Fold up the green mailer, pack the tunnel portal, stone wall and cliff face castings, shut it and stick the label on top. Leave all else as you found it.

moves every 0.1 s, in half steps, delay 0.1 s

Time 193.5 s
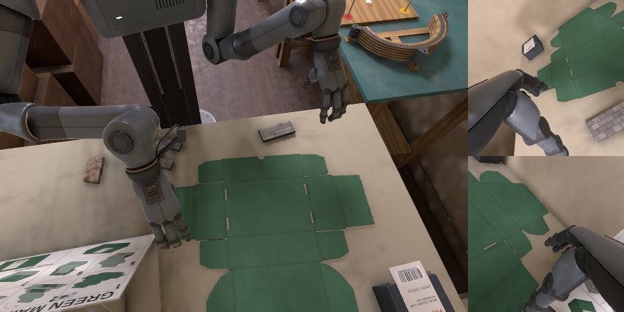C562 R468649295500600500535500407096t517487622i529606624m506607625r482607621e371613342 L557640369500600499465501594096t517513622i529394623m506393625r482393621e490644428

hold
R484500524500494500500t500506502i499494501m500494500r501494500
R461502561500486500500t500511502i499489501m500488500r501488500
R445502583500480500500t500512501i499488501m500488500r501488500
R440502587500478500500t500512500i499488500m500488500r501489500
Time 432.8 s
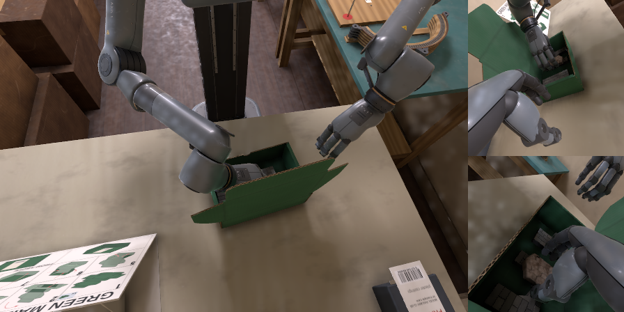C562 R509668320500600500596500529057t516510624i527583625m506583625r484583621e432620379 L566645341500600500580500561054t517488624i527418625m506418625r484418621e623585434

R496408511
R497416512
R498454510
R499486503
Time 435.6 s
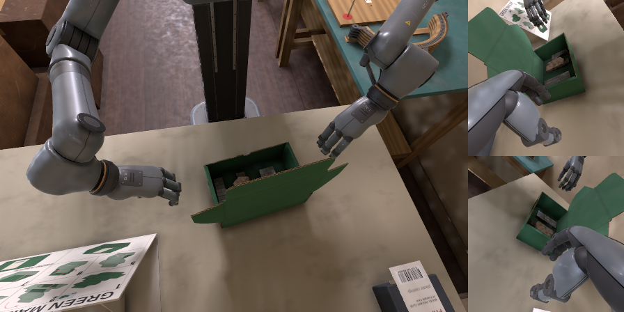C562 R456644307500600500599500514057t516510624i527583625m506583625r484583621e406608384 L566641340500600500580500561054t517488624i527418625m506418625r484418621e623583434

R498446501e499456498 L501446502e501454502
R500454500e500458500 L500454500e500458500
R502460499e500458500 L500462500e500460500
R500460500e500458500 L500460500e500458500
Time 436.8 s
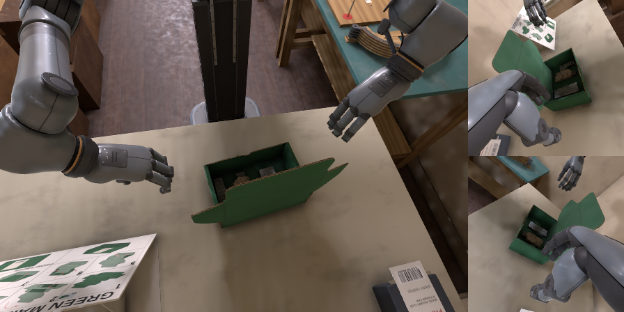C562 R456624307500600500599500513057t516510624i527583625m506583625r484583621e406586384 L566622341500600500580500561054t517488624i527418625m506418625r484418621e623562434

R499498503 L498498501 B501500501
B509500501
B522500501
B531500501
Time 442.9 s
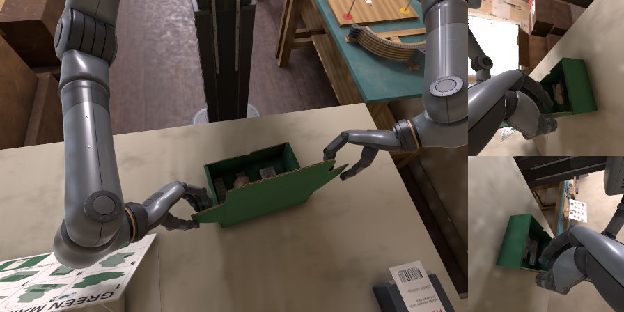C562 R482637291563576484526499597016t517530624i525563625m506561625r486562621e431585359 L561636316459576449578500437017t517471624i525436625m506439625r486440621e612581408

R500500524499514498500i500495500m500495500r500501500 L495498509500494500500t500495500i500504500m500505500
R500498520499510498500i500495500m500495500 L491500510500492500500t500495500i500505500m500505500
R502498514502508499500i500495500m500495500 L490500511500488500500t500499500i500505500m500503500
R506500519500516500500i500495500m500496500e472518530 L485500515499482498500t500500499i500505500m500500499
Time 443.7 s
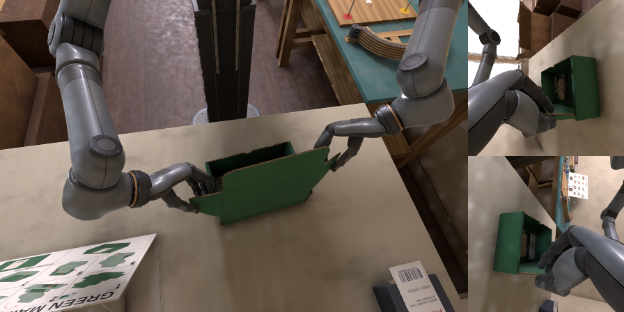C562 R483637301556576468550500586007t517529624i524552623m506553624r486561621e416597375 L556636321473577442590500457005t517468624i524447624m506445624r486438621e617580418

R517498519499534498500t502522492i499492497m500490495r500496499 L479500507500466500500t502475490i499510495m500509496r500503499
R517500514499536498500t501520492i499492496m500489495r500498499 L478500505500464500500
R515500515500536500500i499490496 L478502505500464500500
R516500512500536500500r500499500 L479500503500464500500r500501500
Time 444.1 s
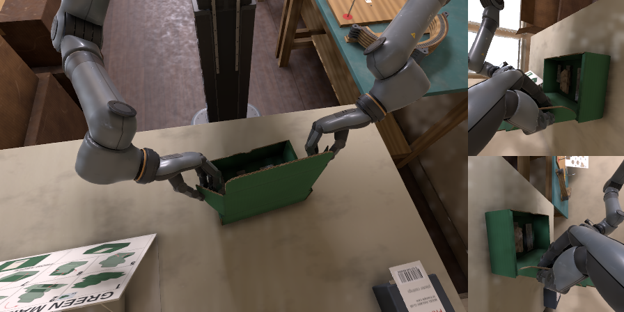C562 R486637304546576454571500570000t517535622i524549622m506553624r486557620e411602387 L552636322489577437598500482000t517462623i524449623m506446624r486441620e620579424

R518500512499536498500 L478500499500464500500
R520502511497536499500 L477500497497462499500
R522502510498538501500 L476500495497462499500
R524502509498538501500 L475500493497462499500
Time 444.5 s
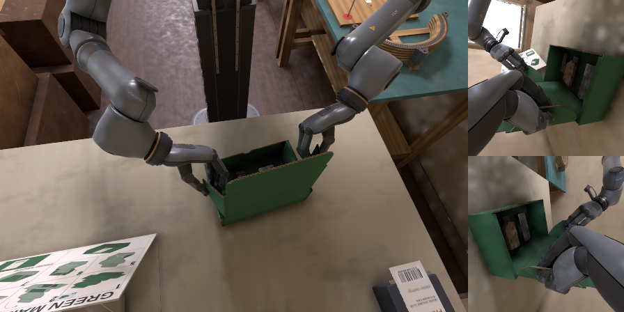C562 R489637307531576443588500548000t517535622i524548623m506552624r487556620e410607396 L548636323506577436600500509000t517462623i524448623m506447624r486442620e617586428

R524502509497538499500 L476500491497462499500
R520504506497534499500e532530538 L482500493497466499500
R516504506495526498500e533526536 L485500496497472497500
R507508512489514496500 L488506503489482496500
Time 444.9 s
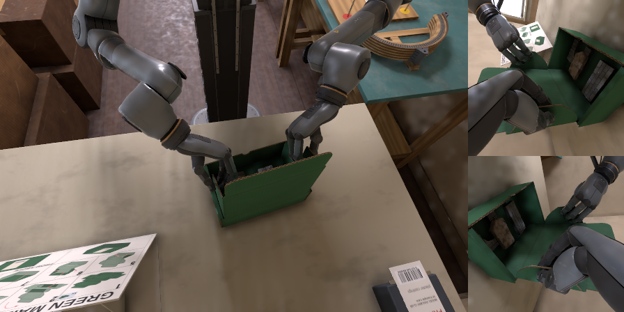C562 R493637308515575436598499522000t517535622i524548623m506551624r487556620e415612404 L544636322523576439594500535000t517461623i524448623m506447624r486442620e605602432

R501516517481506495500i499489494m500493496r500499500 L492514512480490494500
R495522524473502492500 L492520521472496491500
R492528527466500491500 L492524526466498487500
R494532527463500490500 L493528525463498486500
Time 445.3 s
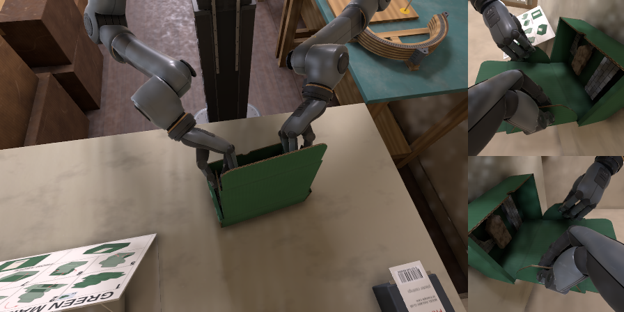C562 R493639311513566426599497515000t517535622i524549623m506550624r487556620e416615415 L542638324531566432590503543000t517461623i524448623m506447624r486442620e596610441

R495536524463500490500 L496532521461498486500
R494538522463496490500 L497534519463502486500t502479491i499512495m500509495r500501500
R491540519464494492500 L499536518465504485500
R490540513465494496500 L504538514469504483500
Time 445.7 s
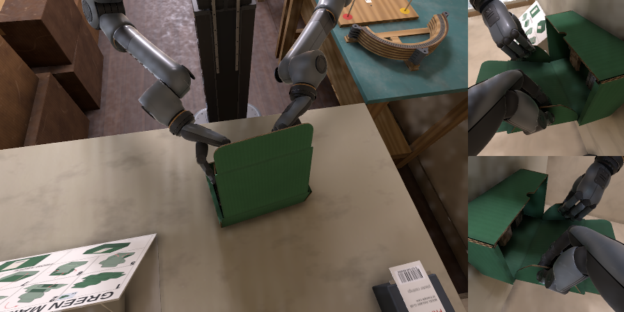C562 R492644316518541411598493516000t517535622i524549623m506550624r487555620e411613427 L540643329535542416591507542000t517461623i524448623m506447624r486442620e578617459

R489538509468492497500 L506538513473506483500
R485536505469490498500 L507536512475508483500
R483532501472490501500 L511534510478508484500
R488522499481494502500e482474453 L511524506484506489500
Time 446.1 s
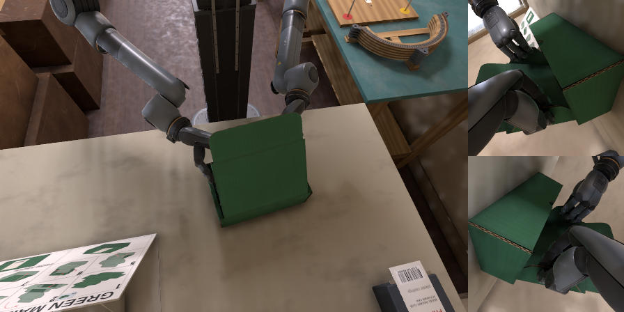C562 R490650319524517404597494523000t517535622i524549623m506550624r487555620e399604417 L540649332534518408594505535000t517462623i524448623m506447624r486443620e551618469

R494510496490496502500t501519493i499488494m500494497r500499500e491486475 L510514502493502494500
R494506496e496496491
Re498500496 L507508501501498497500
hold
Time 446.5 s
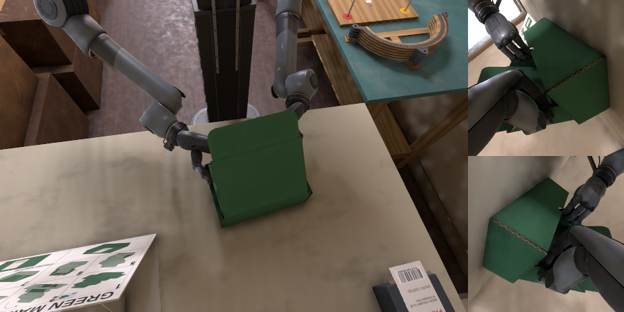C562 R489652319528508404596497528000t517536622i524550623m506551624r487555620e396601411 L540651333531509405595503531000t517461623i524448624m506446625r486443620e547618469

hold
Rt500513495i499490495m500494497
Rt500505499i500496499m500498499
Rt500499500i500501500m500501500r500501500
Rt500499500i500501500m500501500r500502500
Rt500498500i500501500m500501500r500503500
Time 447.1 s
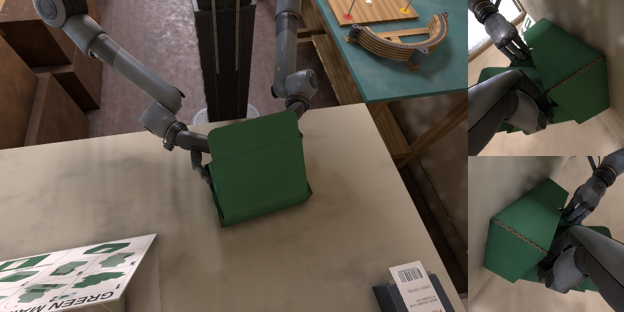C562 R489652319528508404596497528001t517535622i524552624m506553625r487555620e396601411 L540651333531508405595502531000t517461623i524448624m506446625r486443620e547618469

Rt500497500i500501500m500502500r500503500 Lt503480492m500511494r500501500
Rt500494500i501507499m500507499r499506500
Rt500489500i501515500m500513499r499510501
Rt500484501i502519500m500517499r499516501
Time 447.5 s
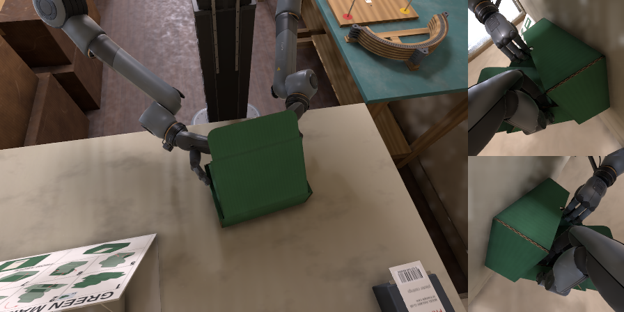C562 R488653319528508404596497527011t517531622i524557623m506558624r486560620e396600411 L540651333531508405595502531000t517461623i524448624m506446625r487444620e547618469

Rt500482501i502521501m500516500r498518501 L506506499
Rt500481501i502519501m500517501r499514501
Rt500488500m500514500r499513500
Rt500495500m500509500
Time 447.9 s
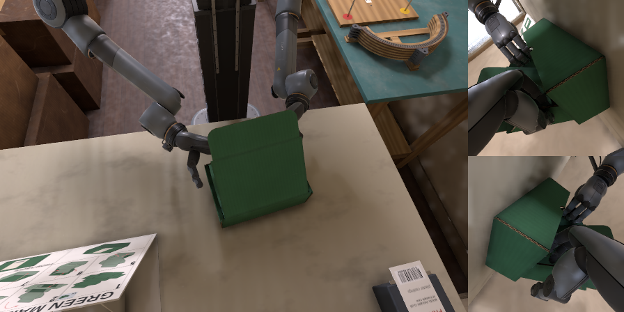C562 R488653318527508404596498527056t517509624i527583625m506580625r484580621e396601411 L541651333531508405595502531000t517461623i524448624m506446624r487444620e547618469

hold
hold
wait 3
R501498502
R496488515508498503500
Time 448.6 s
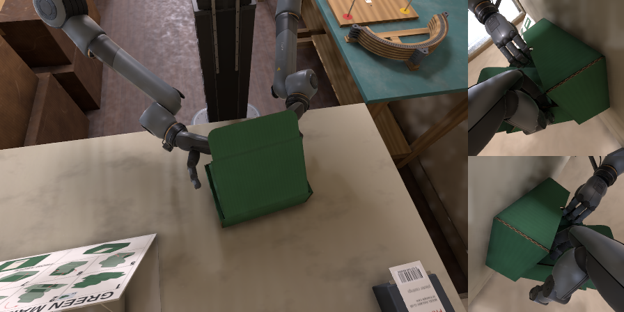C562 R488653319527509404596497527063t517507624i527586625m506586624r484587621e396601411 L541651333531508405595502531000t517461623i524448624m506446624r487444620e547618469

R488478532516496506500
R471478550512496508500
R454480555502496505500
R427486528
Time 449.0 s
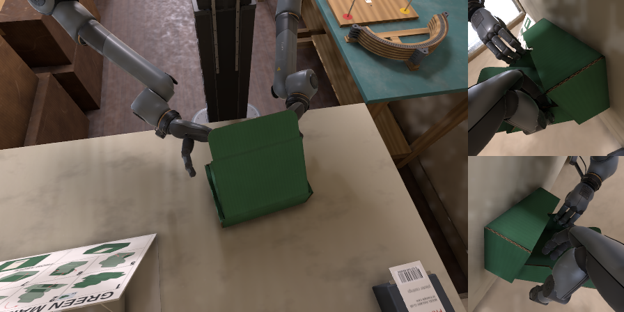C562 R482648328529517406595500530063t517507624i527586625m506586624r484587621e388593419 L541651333531508405595502531000t517461623i524448624m506446624r487444620e547618469

R410486494500498500500e451414469
R423470473509498505500e458410464
R449448463516498512500
R474428461522500516500
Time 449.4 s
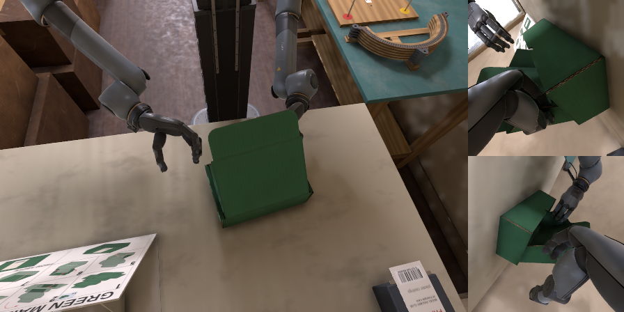C562 R467643325530522407595501531063t517507624i527586625m506586624r484587621e380578414 L541651333531509405595502531000t517462623i524448624m506447624r487444620e547618469

R489416461529502520500
R497416462533504520500
R501420462532508519500
R508424464530512518500
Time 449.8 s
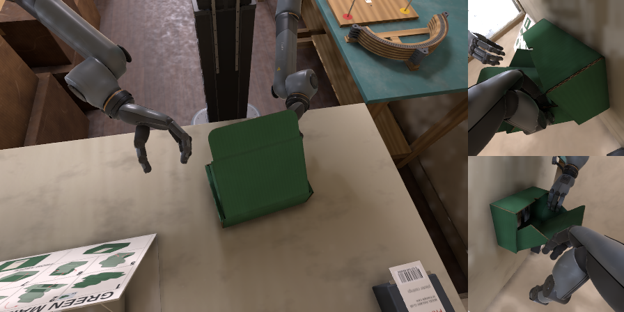C562 R464626317524546414595508531063t517507624i527586625m506586624r484587621e376562410 L541651333531509405595502531000t517461623i524448624m506447624r487444620e546618469

R512430468529516516500
R515436474528520514500
R518442477529522511500
R522448480528524509500
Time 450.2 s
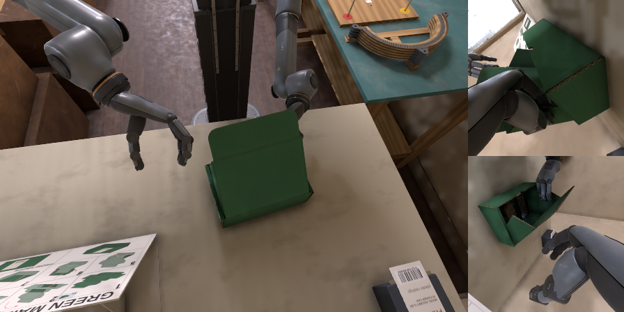C562 R466612311507566425597513521063t517507624i527586625m506586624r484587621e377560404 L541651333531509405595502531000t517461623i524448624m506447624r487444620e546618469

R526454484526526510500
R528460490526528508500
R529466496524528505500
R530470500523528503500
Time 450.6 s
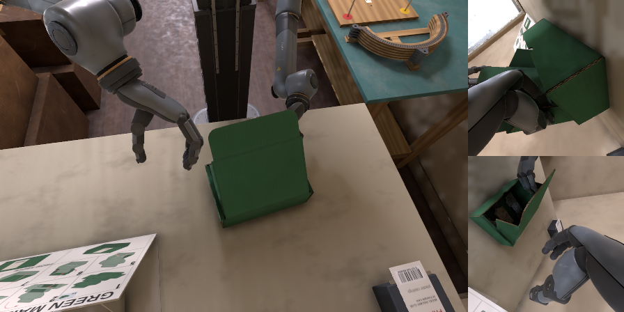C562 R471603309489579440599516504063t517507624i527586625m506586624r484587621e382564391 L541651333531509405595502532000t517461623i524448624m506447624r487444620e546618469

R532472503521530504500 Lt502481492i499513494m500511494r500501500
R532476508520532502500
R533480510520532500500
R532484514520532500500
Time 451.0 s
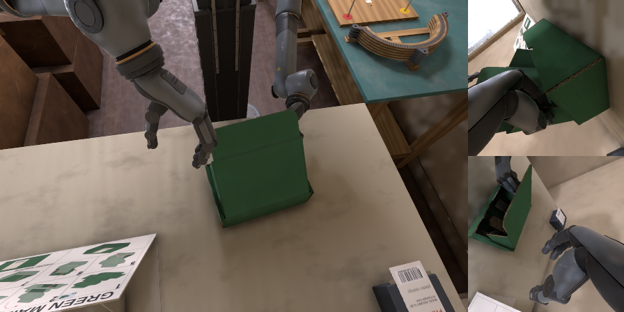C562 R477597311476588458597519484063t517507624i527586625m506586624r484587621e390567379 L541651333531509405595502531000t517462623i524448623m506447624r487444620e546618469

R530488519520532500500
R530490524517534499500
R529492527516534497500
R528496529516534497500
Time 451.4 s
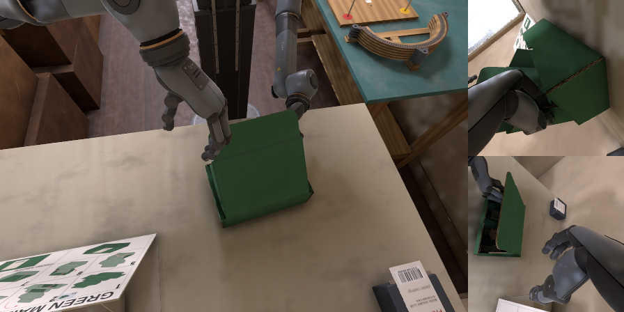C562 R484595316468592478590522464063t517507624i527586625m506586624r484587621e398568371 L541651333531509405595502531000t517462623i524448623m506447624r487445620e546618469

R527500532514534498500
R526504534514534496500
R525506537513534494500
R523508538511534495500
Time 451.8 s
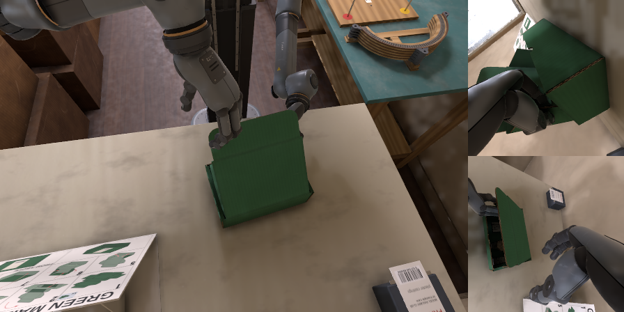C562 R490595324467595497579526444063t517507624i527586625m506586624r484587621e404571366 L541651333531509405595502531000t517462623i524448623m506447624r487445620e546618469

R521512539512536497500
R522514541511536495500
R520516541510534493500
R518520540510536493500
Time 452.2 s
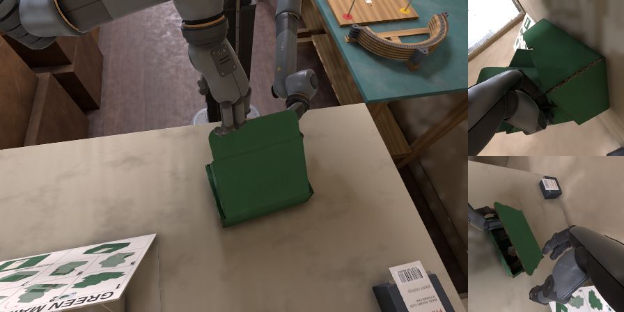C562 R495598334472595514562528427063t517507624i527586625m506586624r484587621e408574364 L541651333531509405595502531000t517462623i524448623m506447624r487445620e547618469

R518524540508536494500 L504504498
R518526540508536494500
R515526539508536492500
R513526536506532493500
